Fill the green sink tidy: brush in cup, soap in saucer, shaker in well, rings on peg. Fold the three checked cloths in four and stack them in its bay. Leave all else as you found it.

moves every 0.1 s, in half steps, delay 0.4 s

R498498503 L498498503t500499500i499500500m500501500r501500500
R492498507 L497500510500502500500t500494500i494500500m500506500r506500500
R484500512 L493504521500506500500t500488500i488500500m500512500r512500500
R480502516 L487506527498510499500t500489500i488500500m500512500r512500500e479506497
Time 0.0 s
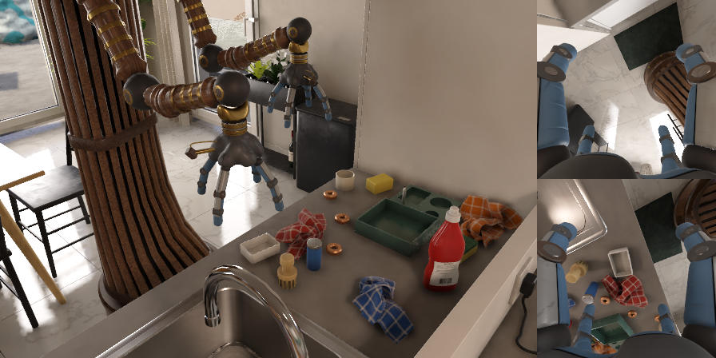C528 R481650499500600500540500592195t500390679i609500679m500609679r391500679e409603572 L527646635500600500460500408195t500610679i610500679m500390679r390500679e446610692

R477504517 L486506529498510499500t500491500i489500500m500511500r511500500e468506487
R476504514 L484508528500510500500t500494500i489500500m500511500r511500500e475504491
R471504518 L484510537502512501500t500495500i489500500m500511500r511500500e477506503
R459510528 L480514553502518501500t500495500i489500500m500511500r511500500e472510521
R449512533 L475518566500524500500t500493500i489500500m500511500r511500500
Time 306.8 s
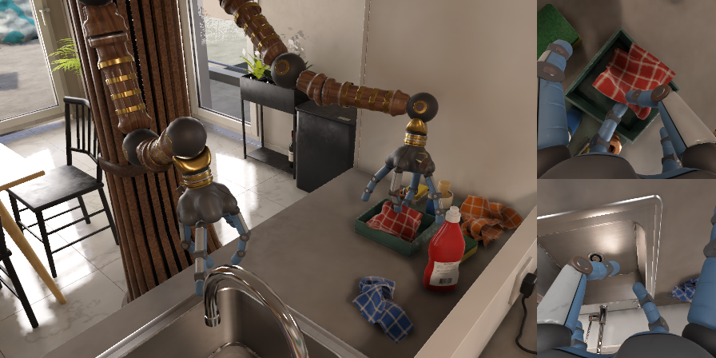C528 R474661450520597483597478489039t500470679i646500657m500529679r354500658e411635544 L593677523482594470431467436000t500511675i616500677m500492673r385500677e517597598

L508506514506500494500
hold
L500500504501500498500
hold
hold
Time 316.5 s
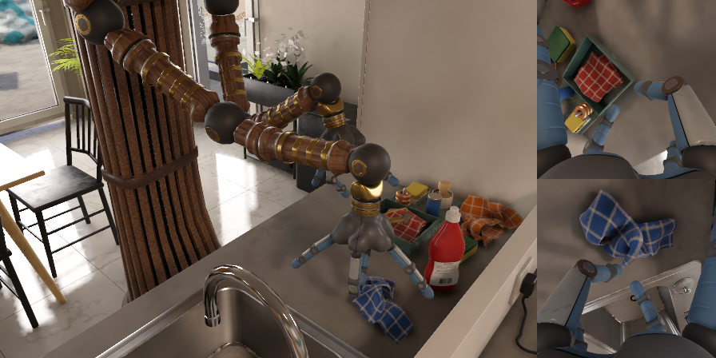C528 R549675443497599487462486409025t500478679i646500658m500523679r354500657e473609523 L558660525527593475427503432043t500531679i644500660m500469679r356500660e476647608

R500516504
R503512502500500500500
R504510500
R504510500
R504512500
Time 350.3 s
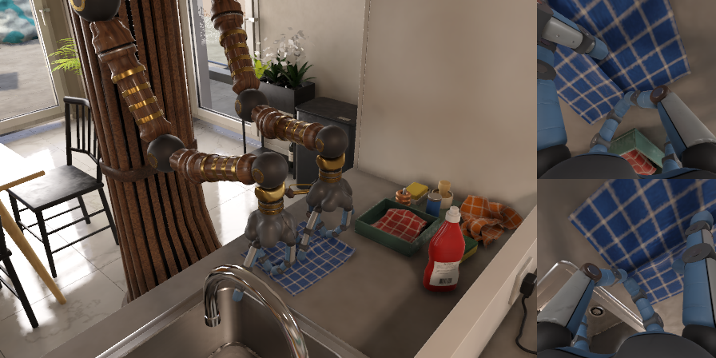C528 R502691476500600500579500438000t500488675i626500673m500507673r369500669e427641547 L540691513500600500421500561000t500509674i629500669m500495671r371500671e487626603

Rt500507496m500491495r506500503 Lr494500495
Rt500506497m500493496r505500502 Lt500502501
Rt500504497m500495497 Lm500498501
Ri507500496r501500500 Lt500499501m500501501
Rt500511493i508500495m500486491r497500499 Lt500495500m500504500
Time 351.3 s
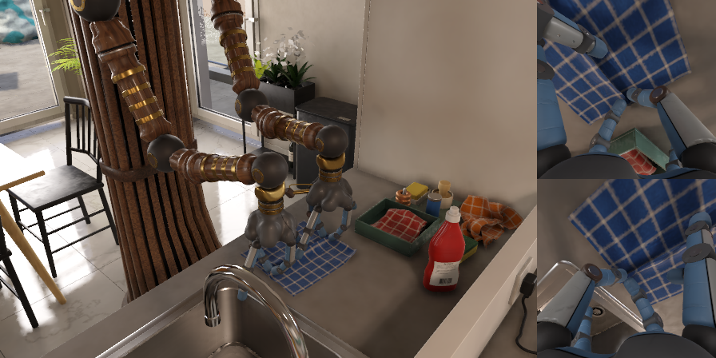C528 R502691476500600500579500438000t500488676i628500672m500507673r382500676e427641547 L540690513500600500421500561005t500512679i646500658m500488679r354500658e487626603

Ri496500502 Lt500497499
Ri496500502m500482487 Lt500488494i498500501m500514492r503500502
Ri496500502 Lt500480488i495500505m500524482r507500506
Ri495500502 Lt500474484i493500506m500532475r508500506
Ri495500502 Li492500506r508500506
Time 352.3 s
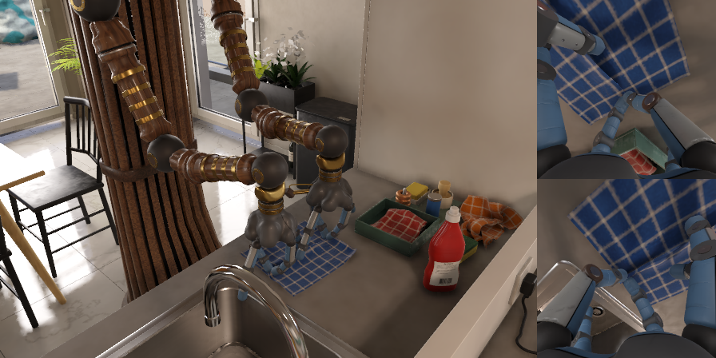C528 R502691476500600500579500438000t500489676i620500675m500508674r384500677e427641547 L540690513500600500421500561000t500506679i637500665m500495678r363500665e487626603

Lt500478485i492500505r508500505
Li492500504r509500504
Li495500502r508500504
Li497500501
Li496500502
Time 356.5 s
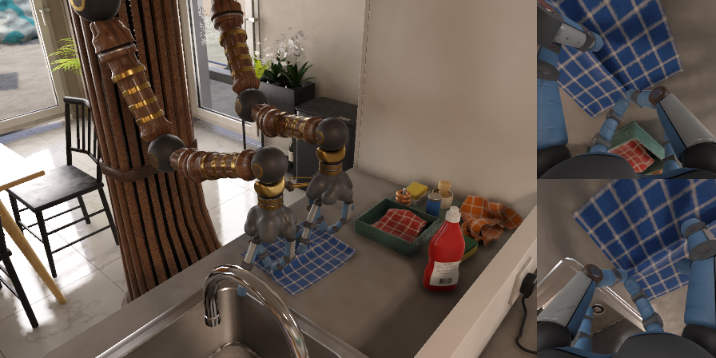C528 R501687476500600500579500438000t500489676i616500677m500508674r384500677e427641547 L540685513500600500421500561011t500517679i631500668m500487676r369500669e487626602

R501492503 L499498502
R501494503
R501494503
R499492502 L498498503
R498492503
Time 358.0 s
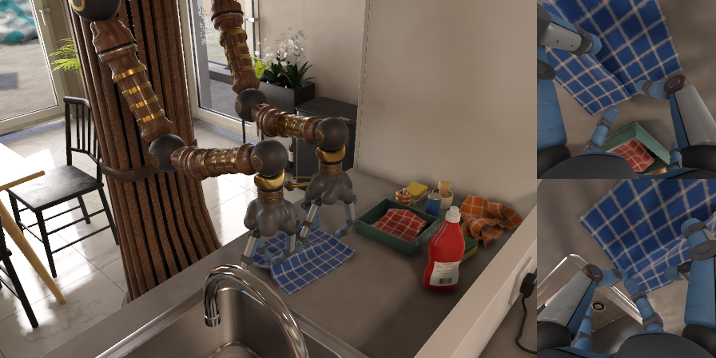C528 R501683476500600500579500438000t500489676i616500677m500507674r384500677e428640546 L540685512500600500421500561050t500535679i645500659m500465679r355500658e487626602

hold
hold
Li503500497
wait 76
R498498503500498500500 L499500502500502500500t500496500i502500498m500503500
R498498503500496500500 L499502502500506500500t500491500m500508500
R496498503500496500500 L498502503500506500500t500498499m500502499
R495498504 L498502503500504500500t500492496i501500499m500512495r502500503
R495498504500498500500 L496502503500506500500t500496500i503500497m500503500r499500500
R497498505500496500500 L497502501500506500500t500498501
R497498505500496500500 L499502502500506500500t500500502m500499503
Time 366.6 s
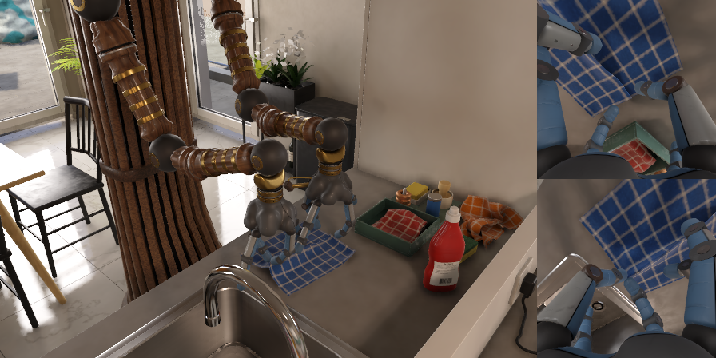C528 R501683476500600500580500440000t500489676i616500677m500507673r384500677e428640546 L540685512500600500423500563040t500529679i643500660m500469679r355500658e487626602

R496498503 L499504502t500499501m500503501
R496498503500498500500 L498510503498502499500t500493497i502500498m500510496r502500502
L500514504t500499500i504500496m500502500r501500500
R501496503 L501512503m500500501
L501508503m500497502r499500499
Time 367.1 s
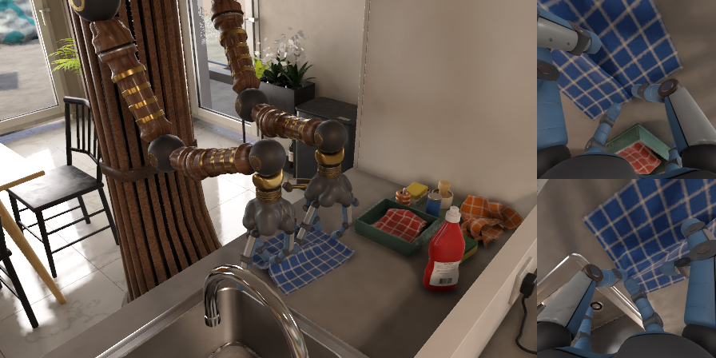C528 R500683477500600500582500442000t500489676i616500677m500507673r384500677e427641546 L539687512500600500426500567033t500526679i642500661m500473679r354500657e487626602

L498506503r497500497
L498504503t500503500m500497500r497500497
Lt500508500m500491500r495500496
L501500503t500512500m500486500
Lt500511500m500489500r495500496
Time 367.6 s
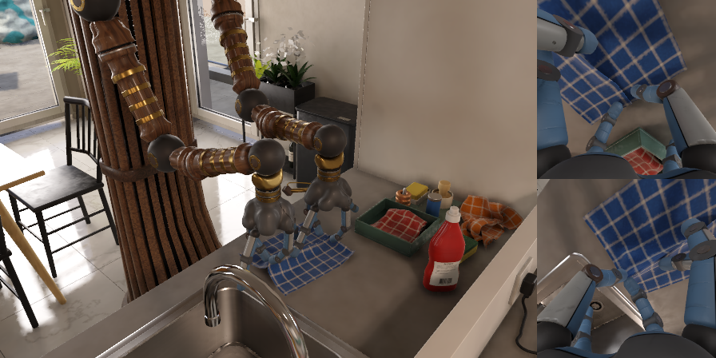C528 R500683477500600500582500443000t500489676i616500677m500507673r384500677e427640546 L540690512500600500427500568028t500524679i641500662m500477679r359500662e487626603

Lr496500497
Lt500504501m500496501r498500498
Lt500503501
hold
hold
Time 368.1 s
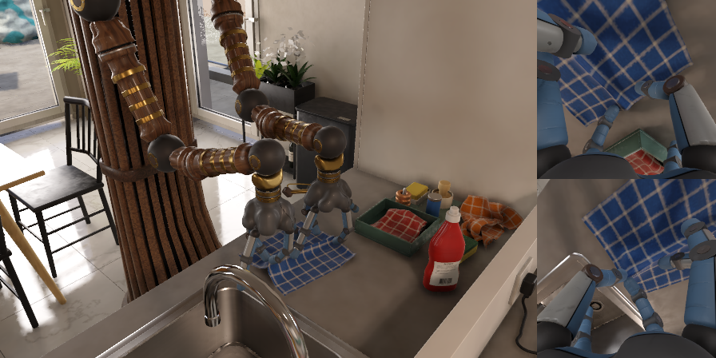C528 R500683477500600500582500443000t500489676i616500677m500507673r384500677e427640546 L540691512500600500426500568051t500536678i641500662m500465678r355500659e487626603

Lt500501500
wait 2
Lm500501500r498500498
Lt500496499i503500497m500506498r499500499
Lt500493497i499500500m500510496r503500502
Lt500492497i495500504m500511495r507500506
Lt500502502i503500497m500495502r495500496
Lt500505503r495500496
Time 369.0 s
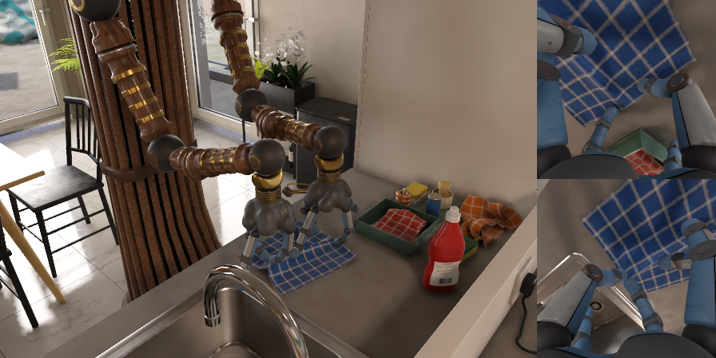C528 R500683477500600500582500443000t500489676i616500677m500507673r384500677e427640546 L540690512500600500426501568054t500538678i641500662m500464679r357500660e487626603

hold
Lr495500496
hold
hold
hold
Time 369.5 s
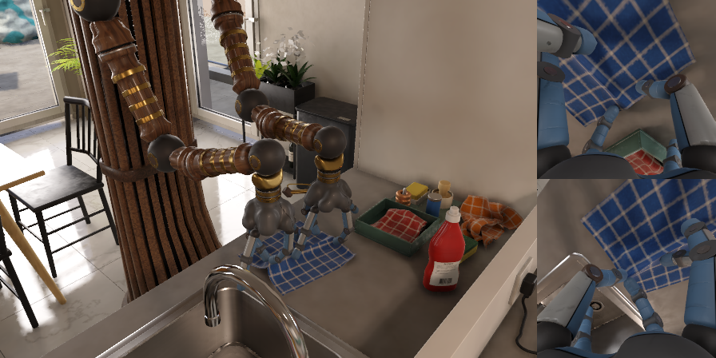C528 R500683477500600500582500443000t500489676i616500677m500507673r384500677e427640546 L540690512500600500426501568052t500536679i637500666m500465679r358500661e487626603

Lt500502500
Lm500498500
hold
hold
hold
Lm500499501
hold
Lt500500501
hold
hold
hold
hold
hold
hold
hold
Lt500500499
hold
hold
hold
hold
hold
hold
hold
hold
Lm499499500
hold
hold
hold
hold
Lm500499501
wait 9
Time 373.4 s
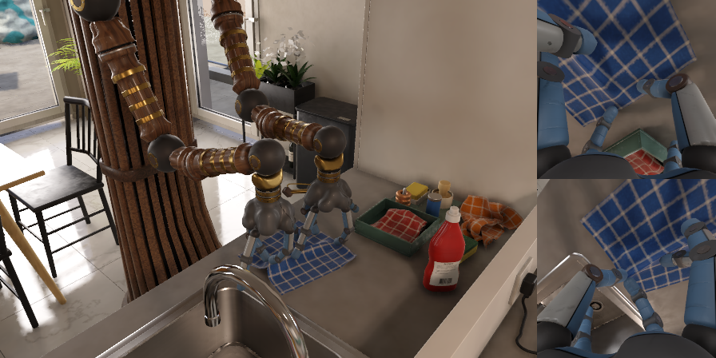C528 R500683477500600500582500443000t500489676i616500677m500507673r384500677e427640546 L540690512501600500426501568054t500537678i637500665m500463679r356500660e487626603

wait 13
Lm500499500
hold
hold
hold
hold
hold
hold
hold
hold
hold
hold
hold
hold
R501510503500502500500
R501520503500504500500 Lm499499501
R501524503498504499500
R501522503498504499500
R501516503
R501510503
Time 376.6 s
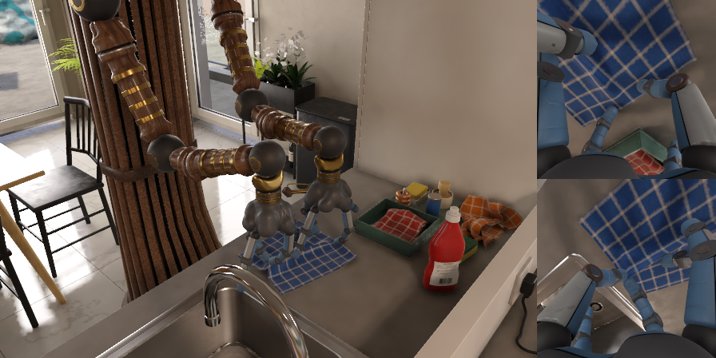C528 R500684477500600501581500442000t500488676i616500677m500507673r384500677e427640546 L539691512501600500426501568054t500537678i637500665m500463679r356500660e487626603

R501508503
R499508502
R498504503
hold
Lm500498500
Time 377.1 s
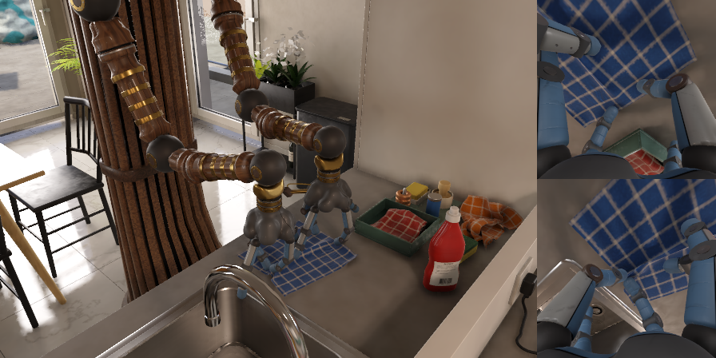C528 R501689477500600500580500440000t500488676i616500677m500507673r384500677e426641547 L539690512501600500427501568054t500537678i637500665m500463679r356500660e487626603

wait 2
Rm500483489
Rt500513492m500484490 Lm500499501
R501500503m500485490
Rt500512492m500486491
Rt500511493m500488492
Rt500504496i507500497m500496496r492500496
Rt500490500i517500491m500513502r481500489
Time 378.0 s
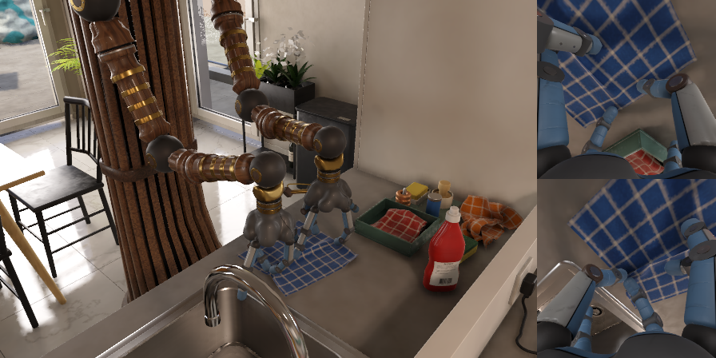C528 R501691477500600500580500440000t500488677i616500677m500507673r384500677e426641547 L539690512501600500426501568054t500537678i637500665m500463679r356500660e487626603

Rt500481502i522500487m500524505r477500486
Rt500480504m500526507r481500487
Ri515500488m500517504r487500490
Rr492500493
hold
Rt500498500
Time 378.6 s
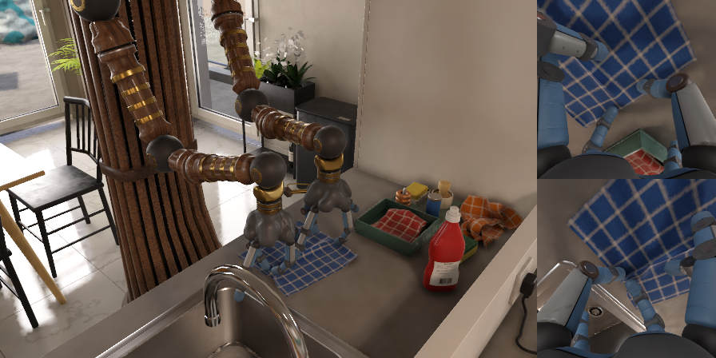C528 R501691477500600500580500440017t500479676i631500669m500516674r368500668e426641547 L540690512501600500426501568054t500537678i637500665m500463679r356500660e487626603

hold
hold
Rt500498501 Lm500499500
Rt500499500m501500500
Rt500503499i498500502m500495498r502500502
Rt500506497i495500504m500491496r505500504 Lm500500501
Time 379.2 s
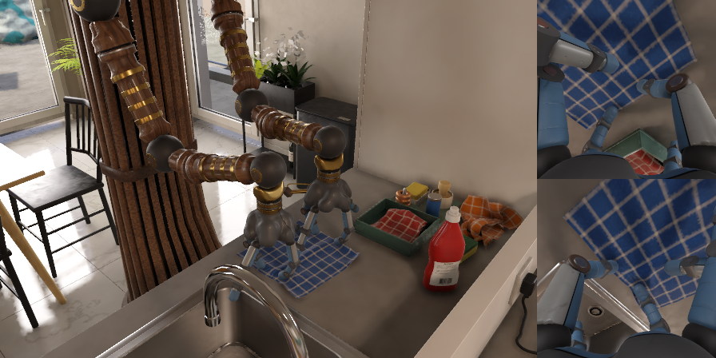C528 R501691477500600500580500440046t500467678i646500657m500533678r354500657e426641547 L540690512501600500426501568054t500537678i637500665m500463679r356500660e487626603

Rt500507497i492500506m500490496r508500506
Rt500497501i502500499m500504502r498500499
Rt500495503i504500497r496500497
Ri505500496r495500496 Lm500499500
hold
R499498502i504500496r496500496
Rt500499501i505500496r495500496
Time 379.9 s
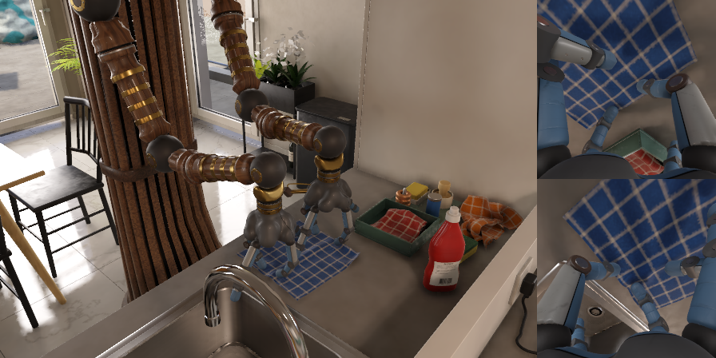C528 R501691477500600500580500440037t500470677i643500660m500527676r357500660e426641547 L540690512501600500426501568054t500537678i637500665m500464679r356500660e487626603

Rt500498501
Ri503500497r497500497
Rr500500499
hold
hold
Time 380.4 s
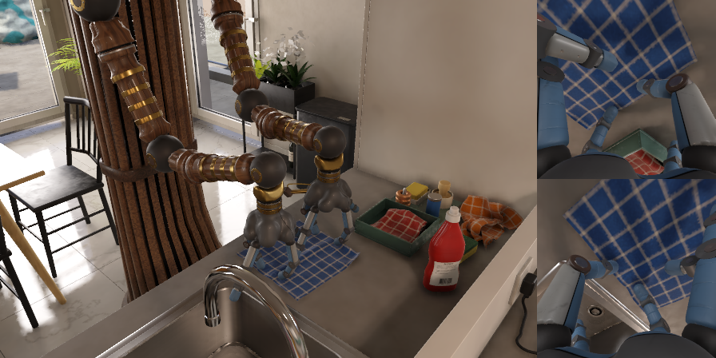C528 R501691477500600500580500440044t500468679i645500659m500532678r355500659e426641547 L540690512501600500426501568054t500537678i637500665m500463679r356500660e487626603

R498490503i499500501r499500500 L498490503
R498482503t500503500m500498500 L500480504t500498500i509500492m500503500
R498484503500502500500t500506499m500496500 L500484504t500493501m500509500
R498492503t500506499 L500494504500498500500t500489501m500513500
R495498504500502500500t500505500m500496500 L502498505t500492500m500508499
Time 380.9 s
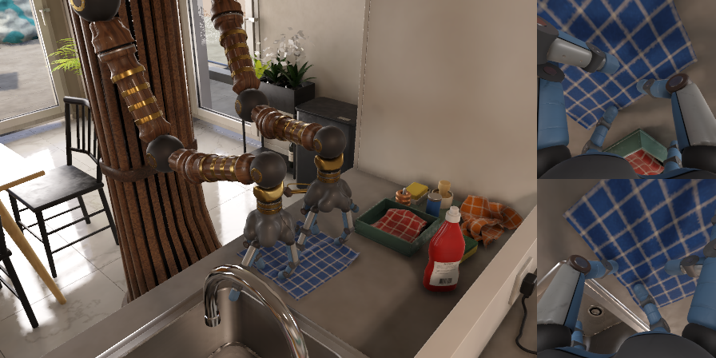C528 R501690477500600500580500440046t500467679i646500657m500532678r354500657e426641547 L539690512501600500426501568054t500537678i637500665m500463679r356500660e487627603

R494498503500504500500t500504500m500496500 L502498505500498500500t500492496i504500497m500513494r500500499
R495498504m500496500 L499498506500496500500t500497500i505500495m500503500r498500498
R495498504500502500500t500504498m500494498 L499498506t500496499i504500496m500506498r498500498
R495498504500502500500t500511495i494500505m500484492r504500503 L501498507500498500500t500490496i499500501m500513494r500500499
R495498504500502500500t500501499i500500499m500498499r501500500 L502498505500496500500t500500501i502500498m500498502r496500496
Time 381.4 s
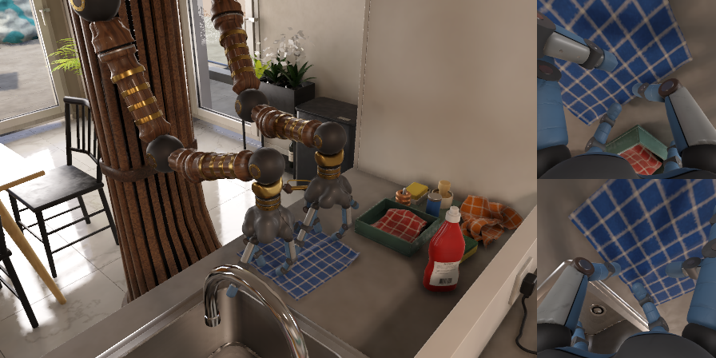C528 R500688477500600500579500438033t500475679i646500658m500527679r354500657e426641547 L540688512501600500426501567030t500526678i641500662m500476678r357500660e487627603

R495498504499504502500t500504498i497500503m500493497r502500502 L502498505t500498499i499500501m500502499r497500497
R495498504t500494504i504500497m500508505r497500498 L500498504499498502500t500506503i501500499m500491505r491500492
R496502503t500500501i501500500m500500501r500500501 L500504504i505500496
R499506502t500495503i502500498m500506504r499500499 L500508504i505500496r495500496
R501508503 L498508503r498500498
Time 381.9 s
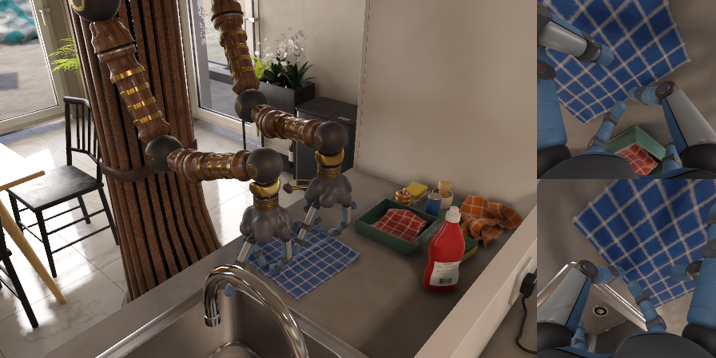C528 R498688477500600500577500436018t500481676i644500659m500518675r356500659e425642548 L540688513501600500424501564019t500520677i643500660m500482677r360500663e486627603

R501506503 L499506502
R498504503t500499500m500502500 L499504502
R498504503 L500504504
L500502504
hold
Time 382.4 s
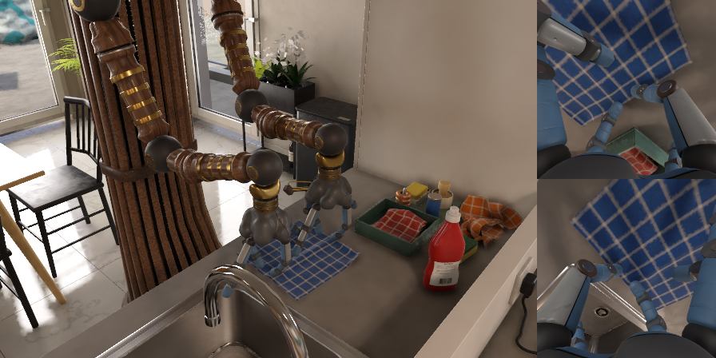C528 R498690477499600500577501436027t500476679i646500658m500523679r354500658e425642548 L540690513500600500423500564028t500524679i645500658m500477679r354500658e486627604

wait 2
Rt500503500m500498501 Lt500498501m500503500
Rt500505500m500496500 Lt500496501m500505500
Rt500505500m500496500 Lt500495500m500505500
Rt500501500m500499500 Lt500496498i501500499m500505497
Rt500507496i497500503m500489494r503500502 Lt500489494i498500502m500516491r505500504
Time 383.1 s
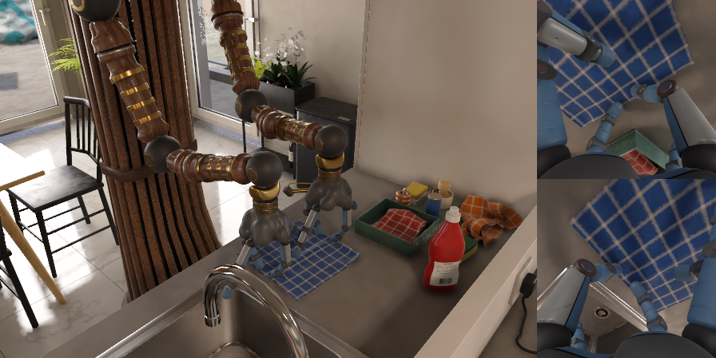C528 R498691478500600500577500436028t500476679i646500657m500523678r354500658e424642548 L540691514500600500423500564027t500524678i645500659m500477679r354500657e487627604

Rt500514492i493500506m500479488r506500505 Lt500484491i494500505m500524486r507500506
Rt500519489i493500506m500473483r508500506 Lt500485491i491500507m500522486r508500506
Rt500513492i492500506m500481488r508500506 Lt500491495i491500507m500514492r508500506
Rt500508495i492500506m500488493r508500506 Lt500494496i492500506m500509494r508500506
Rt500507496i492500506m500490494r508500505 Lt500495497i492500505m500507496r508500505
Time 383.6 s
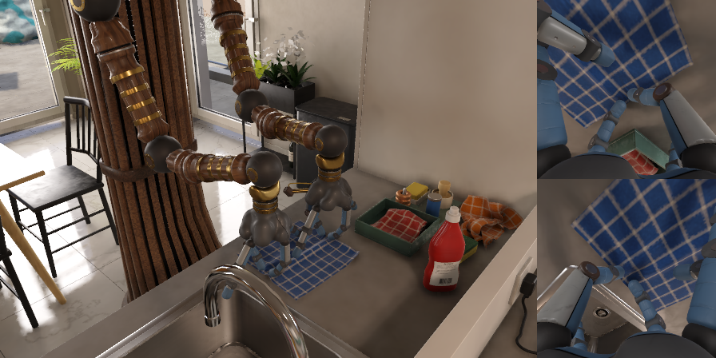C528 R498691478500600500577500436005t500487675i644500660m500511674r357500660e424642548 L540691514500600500423500564000t500510674i642500661m500493672r358500661e487627604

Ri492500505m500491494r508500505 Lt500497499i492500505m500504498r508500505
Rt500506497i492500505m500493496r508500505 Lt500498499i493500504m500502499r508500505
Rt500504498i492500505m500496498r508500505 Lt500499500i493500504m500500501r508500505
Rt500502499i492500505m500499500r508500505 Lt500500501i494500503m500498502r509500505
Rt500501500i493500504m500500501r509500504 Lt500502502i495500502m500496503r508500504
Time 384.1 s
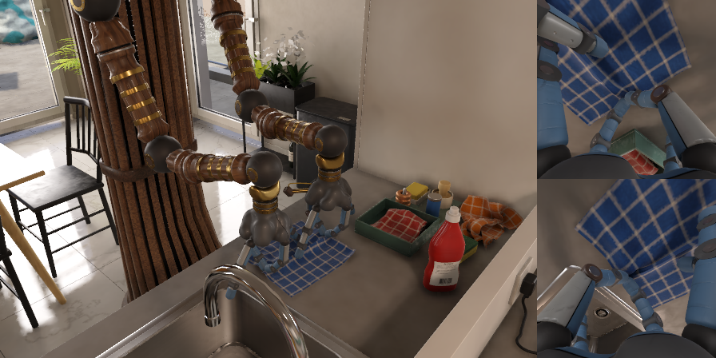C528 R498691478500600500577500436000t500491674i632500669m500505671r369500669e424642548 L540691514500600500423500564000t500510674i629500671m500495672r370500669e486627604

Rt500499501m500502502r508500504 Li498500501m500496503r503500501
Rt500498501m500504502 Lt500502501i503500498m500496502r496500498
Rt500498502i500500499m500504503r499500500 Lt500502501i508500495m500497502r490500495
Rt500498502i503500498m500505503r493500497 Li511500494m500497502r488500493
Rt500498502i508500495m500504503r489500494 Lt500502501i511500493r489500493
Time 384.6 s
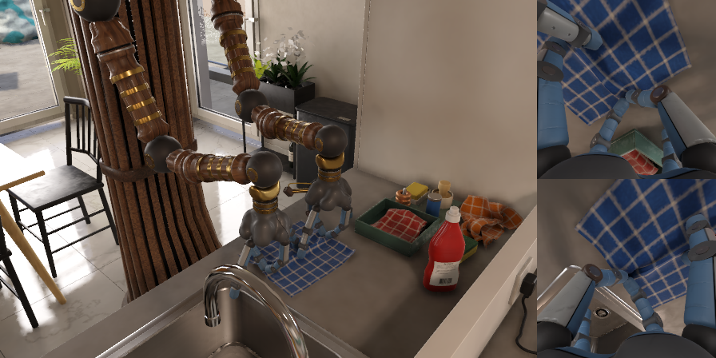C528 R498691478500600500577500436000t500489675i621500675m500507673r382500676e424642548 L540691514500600500423500564001t500512676i620500675m500491675r381500675e486627604

Ri511500494m500503502r488500493 Lt500504502i518500487m500494502r483500487
Ri511500493r488500493 Lr485500489
Ri510500494m500502501r490500494 Lr490500493
Ri508500494r492500495 Lt500502501r495500496
Ri506500495r494500496 Lt500502501r499500499
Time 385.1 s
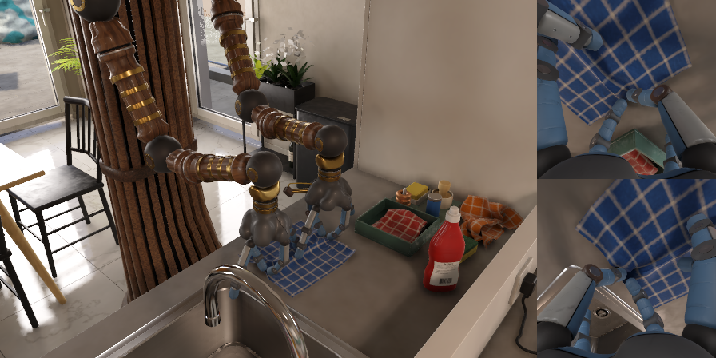C528 R498691478500600500577500436006t500487678i627500671m500512677r374500672e424642548 L540691514500600500423500564008t500515678i635500666m500487678r365500666e487627604

Rt500501500i505500496m500499500r495500496 Lt500498500i501500499m500502500
Rt500507497i501500499m500490495 Lt500496500m500505500
Rt500513492i495500504m500480488r501500501 Lt500495500
Rt500517489i492500506m500475483r504500503 Lt500496500m500505500
Ri492500506m500481486r506500504 Lt500495500m500505500
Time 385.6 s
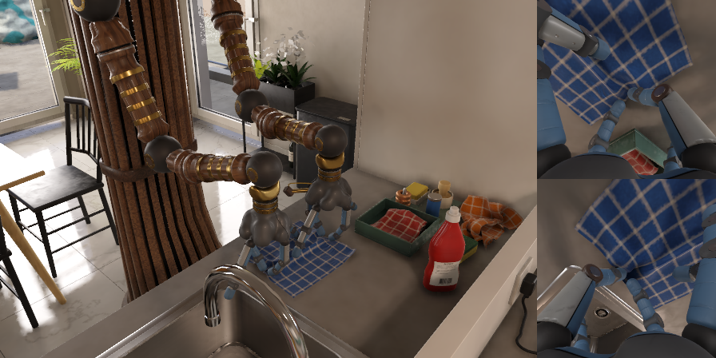C528 R498691478500600500577500436008t500486678i639500663m500514678r360500663e424642548 L540690514500600500423500564013t500516679i645500658m500483679r356500660e487627604

Ri492500505r506500504 Lt500495500m500505500
Ri492500505r507500505 Lt500495500m500506500
Ri492500505m500482487r508500505 Lt500495500m500507501
Ri491500505 Lt500494501m500507501
Ri492500504r503500502 Lt500492498i499500501m500509496r498500498
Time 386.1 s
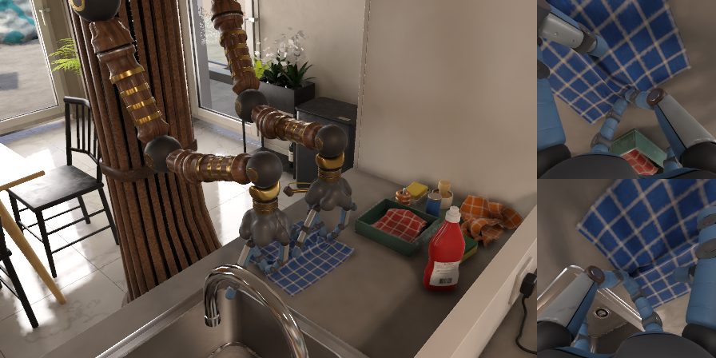C528 R498691478500600500577500436000t500492675i632500668m500506674r366500668e424642548 L540690514500600499423500564001t500510679i646500657m500489679r356500660e487627604

Rr503500501 Lt500485490i494500505m500523488r501500501
Ri495500502r503500501 Lt500477483i492500506m500535478r505500504
Rr502500501 Lt500476483i492500506m500538476r508500506
Rr504500502 Li492500506r509500507
Rr505500502 Li492500506r508500506
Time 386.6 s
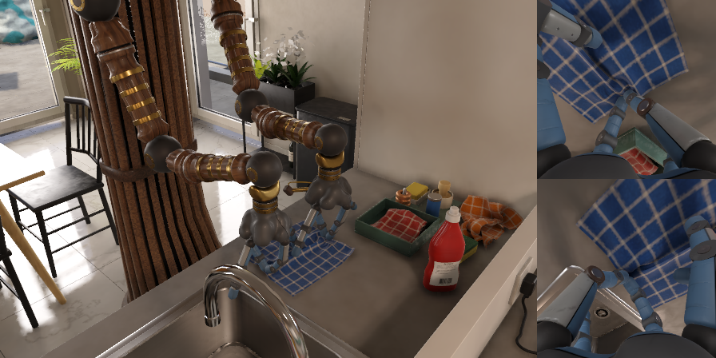C528 R498691478500600500577500436000t500492675i619500675m500506674r374500673e424642548 L540690514500600499423500564000t500506682i645500658m500492682r357500660e487627604

Rr503500501 Li492500505r508500505
Rr503500501 Li492500505r506500504
R501496503r503500501 L498500503i492500505r505500503
R503484499497500496500 L501490503499500497500i492500505r506500504
R504472497496500495500 L501476503496498495500i491500505r505500503
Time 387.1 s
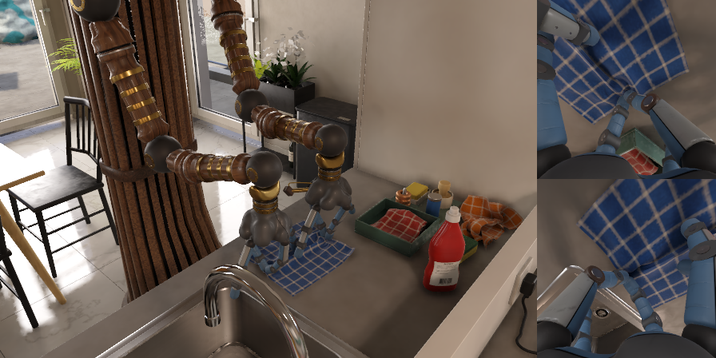C528 R498691478500600500577500436000t500492675i616500677m500506674r382500676e424642548 L540690513500600499423500564000t500507681i632500668m500495682r369500670e487627604

R503468499496498495500 L502466501494498494500i492500504
R504468500496498495500 L502466501496500495500i494500503r501500500
R505468498496500495500t500498504i530500481m500504505r470500481 L502468501496500495500r501500500
R504468497496500495500 L502470501496498495500i498500501r501500500
R504468497494498494500t500500503m500502504 L502470501496498495500t500498498i509500495m500499498r497500498
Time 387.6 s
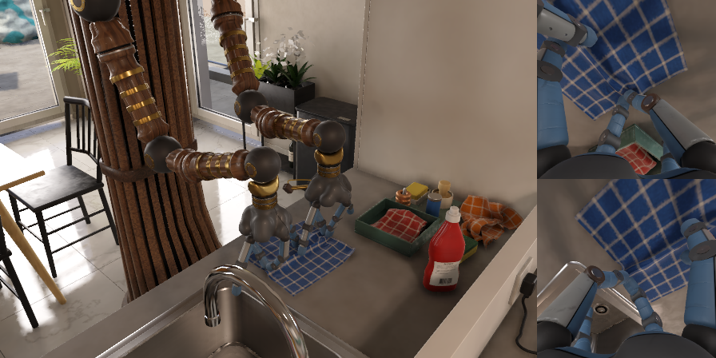C528 R499687477502600498577497436000t500492675i616500677m500506674r384500677e424642548 L540687513502600498423503563000t500508681i620500675m500495681r376500674e486628604

R505470498494498494500t500504500i508500493m500498501 L502470501496498495500i518500490r488500492
R502482501t500504498i502500498m500495498r498500498 L502482501i521500487m500500497r484500489
R501494503t500512493i497500502m500483490r504500503 Lt500495497i517500489m500505495r484500489
Rt500510494i492500506m500486491r508500506 Lt500494497i505500497m500509495r495500497
R499498502t500503499i492500506m500496498r508500506 Lt500497498m500506496
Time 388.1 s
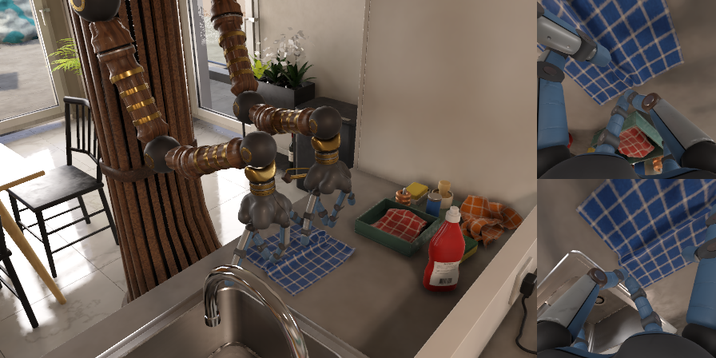C528 R500678475507600493577490438000t500491679i645500659m500509679r356500659e424642548 L541678513507600493422510562000t500508681i620500675m500494682r376500673e485629606

Rt500502499i492500506r508500506 Li499500500m500505497r501500501
Ri493500505m500497498r507500505 Lt500499499i503500497r497500498
Ri494500504r506500504 Lt500498499i504500497
Ri495500504r505500503 Lt500497498i502500498r499500499
Ri498500502r502500502 Lt500497498i499500501r499500499
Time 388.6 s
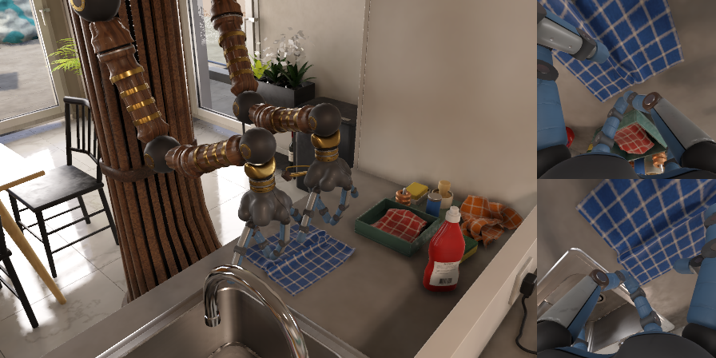C528 R501677475508599493578489438000t500492679i637500664m500508679r363500665e424642548 L541677512508599493422510562000t500507679i637500665m500491680r363500665e485629606

Rt500502498r500500501
Li498500501m500506496r502500501
Li497500502r503500502
Rr499500499 Li497500502r504500503
Ri500500499r498500498 L500498504i497500502r504500503
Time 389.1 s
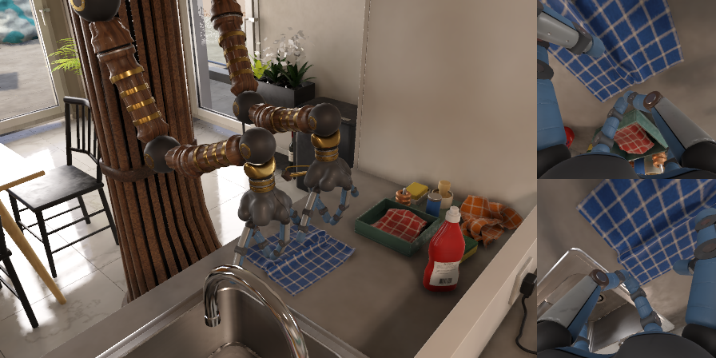C528 R501677475508599493578489438000t500492679i631500669m500509679r369500669e424642548 L541677512508599493422510562000t500507679i640500663m500491680r359500662e485629606

R491498495t500498500i503500498m500501499r496500497 L507496513t500501499i499500501m500503497r501500501
R479498484500502500500t500489501i509500493m500511501r491500493 L516496525501502503500t500509500i505500496m500494499r495500497
R472498480502504501500t500482501i513500491m500519501r488500491 L521496532503504504500t500517502i509500493m500486500r491500493
R472498480t500483500i512500491m500518501r489500491 L523496533505504503500t500515500i509500493m500486500r492500493
R473498478502502501500t500490500r494500495 L521496532505502503500t500508500
R473500478502504501500 L519496531503504504500
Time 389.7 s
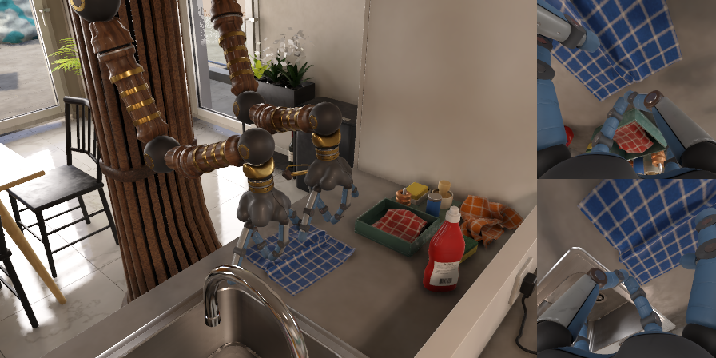C528 R498677473508599493577489437002t500489678i634500667m500510678r365500666e423642548 L543677515507600493423510563000t500509678i637500665m500490679r362500664e485630607

R481502489501512503500r498500498 L511500525503512504500
R490502501501520503500m501500500 L500504516504520505500
R494504506503522502500t500501500m500499500 L493506512507524504500m500501500
R494506506505522503500r497500497 L491506509507526504500t500499500
R496506507503524502500 L487506495503518504500
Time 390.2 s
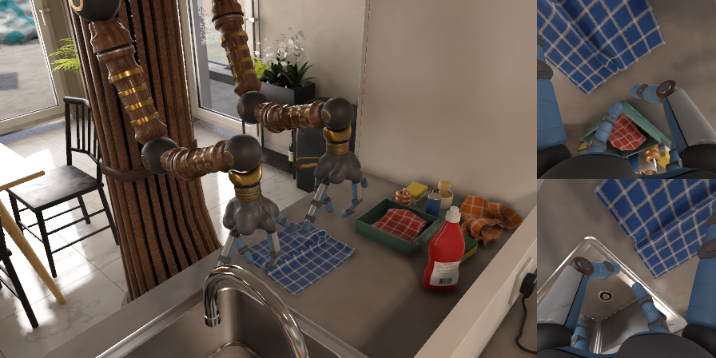C528 R491677467506600495574492433036t500472679i645500658m500528679r356500659e423642546 L548676523503600496427505568027t500523679i646500658m500477679r355500658e488630609

R496506507503524502500 L480508482
R505506516503518502500 L477510476
R515506527503512504500 L477510476
R520508534501510503500 L479512477
R523510536502510501500 L479512477
